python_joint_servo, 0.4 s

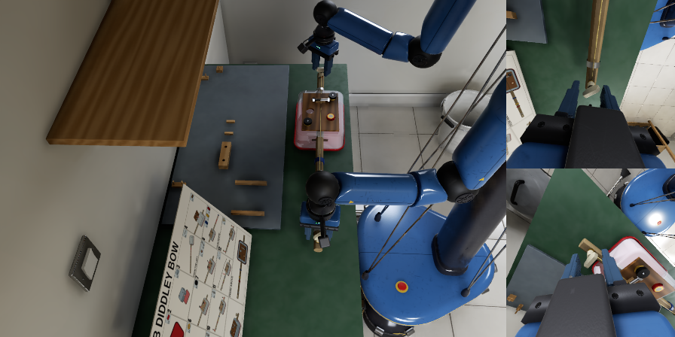R joints 25 4 101 0 -105 106, 423 -375 103, 0 0 -100, -76 65 0, 42. L joints 10 2 102 0 -105 -106, 442 278 100, -1 0 -100, -99 10 0, 42. Torso joints 816. Base. Camera 493 830 1142, 11 -59 -80, -99 -8 -8
right.servo_j([0.434, 0.065, 1.765, -0.001, -1.826, 1.850])
right.gripper.move(0.042)
left.servo_j([0.172, 0.039, 1.787, 0.001, -1.831, -1.847])
left.gripper.move(0.042)
torso.move(0.816)
base.move(0.000, 0.000, 0.000)

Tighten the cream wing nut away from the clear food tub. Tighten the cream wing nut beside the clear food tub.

right.servo_j([0.435, 0.066, 1.764, 0.002, -1.827, 1.013])
left.servo_j([0.175, 0.038, 1.789, 0.005, -1.831, -1.005])
